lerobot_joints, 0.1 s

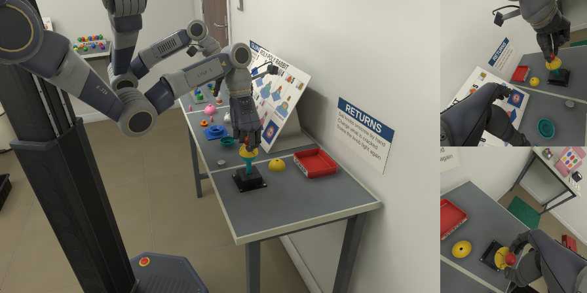R joints -61 45 19 57 -32 -105 103, 418 137 156, -15 28 -95, 44 -84 -31, 33, tips 15 23 124, 23 71 125, 7 71 125, -10 40 66, -21 39 60. L joints -46 -29 79 121 49 -80 -29, 334 343 207, 0 0 -100, -98 21 0, 96, tips 15 12 123, 21 -106 124, 4 -106 125, -13 -107 122, -28 -104 102. Torso joints 725. Base. Camera 525 -624 613, -21 82 -53, 98 20 -7
{"right_j1.pos": -60.7, "right_j2.pos": 44.6, "right_j3.pos": 19.3, "right_j4.pos": 57.1, "right_j5.pos": -32.1, "right_j6.pos": -104.5, "right_j7.pos": 102.6, "right_grip.pos": 35, "right_thumb_x.pos": 15.2, "right_thumb_y.pos": 22.8, "right_thumb_z.pos": 124.1, "right_index_x.pos": 23.4, "right_index_y.pos": 70.8, "right_index_z.pos": 125.0, "right_middle_x.pos": 6.7, "right_middle_y.pos": 71.2, "right_middle_z.pos": 125.3, "right_ring_x.pos": -9.8, "right_ring_y.pos": 40.2, "right_ring_z.pos": 66.0, "right_little_x.pos": -21.2, "right_little_y.pos": 38.8, "right_little_z.pos": 59.5, "left_j1.pos": -46.5, "left_j2.pos": -28.7, "left_j3.pos": 79.3, "left_j4.pos": 121.4, "left_j5.pos": 48.9, "left_j6.pos": -79.7, "left_j7.pos": -28.6, "left_grip.pos": 100, "left_thumb_x.pos": 15.0, "left_thumb_y.pos": 12.0, "left_thumb_z.pos": 123.1, "left_index_x.pos": 21.1, "left_index_y.pos": -105.7, "left_index_z.pos": 124.2, "left_middle_x.pos": 4.0, "left_middle_y.pos": -106.2, "left_middle_z.pos": 125.3, "left_ring_x.pos": -12.6, "left_ring_y.pos": -106.9, "left_ring_z.pos": 121.5, "left_little_x.pos": -28.2, "left_little_y.pos": -104.4, "left_little_z.pos": 102.2, "t1.pos": 725.1, "forward.pos": 0.0, "left.pos": 0.0, "turn_left.pos": 0.0}

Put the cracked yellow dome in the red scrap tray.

{"right_j1.pos": -61.6, "right_j2.pos": 49.5, "right_j3.pos": 25.3, "right_j4.pos": 50.1, "right_j5.pos": -34.1, "right_j6.pos": -108.5, "right_j7.pos": 128.8, "right_grip.pos": 35, "right_thumb_x.pos": 15.4, "right_thumb_y.pos": 22.9, "right_thumb_z.pos": 124.1, "right_index_x.pos": 23.4, "right_index_y.pos": 70.8, "right_index_z.pos": 125.0, "right_middle_x.pos": 6.6, "right_middle_y.pos": 71.3, "right_middle_z.pos": 125.2, "right_ring_x.pos": -9.9, "right_ring_y.pos": 40.2, "right_ring_z.pos": 65.6, "right_little_x.pos": -20.9, "right_little_y.pos": 38.8, "right_little_z.pos": 59.6, "left_j1.pos": -46.4, "left_j2.pos": -28.7, "left_j3.pos": 79.2, "left_j4.pos": 121.4, "left_j5.pos": 48.9, "left_j6.pos": -79.7, "left_j7.pos": -28.6, "left_grip.pos": 100, "left_thumb_x.pos": 15.0, "left_thumb_y.pos": 12.0, "left_thumb_z.pos": 123.1, "left_index_x.pos": 21.1, "left_index_y.pos": -105.7, "left_index_z.pos": 124.2, "left_middle_x.pos": 4.0, "left_middle_y.pos": -106.2, "left_middle_z.pos": 125.3, "left_ring_x.pos": -12.6, "left_ring_y.pos": -106.9, "left_ring_z.pos": 121.5, "left_little_x.pos": -28.2, "left_little_y.pos": -104.4, "left_little_z.pos": 102.2, "t1.pos": 725.1, "forward.pos": 0.0, "left.pos": 0.0, "turn_left.pos": 0.0}
